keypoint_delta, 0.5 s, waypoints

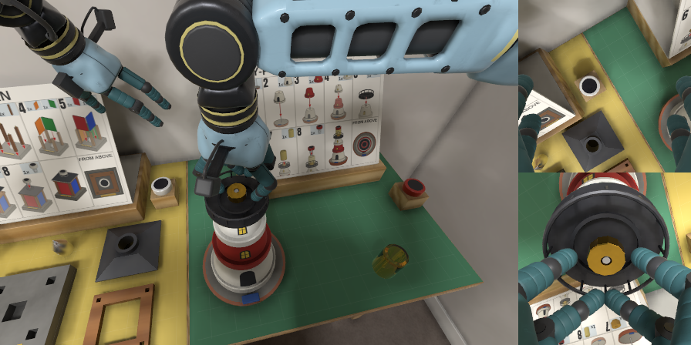R -28 282 240, 2 99 15, -97 -2 24, 41, tips 18 -29 131, 19 28 131, -19 7 127, -19 -7 127. L -239 248 393, 14 91 40, 94 0 -33, 112, tips 18 64 131, 19 -64 131, -19 -64 131, -19 64 131. Base. Camera 1331, 0 74 67, 100 0 0

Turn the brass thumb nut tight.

R499500502435499552489500409t500500500i500500500m500497499r500502499 L500500500500500500500500500t500500500i500499500m500499500r500500500 B500500500
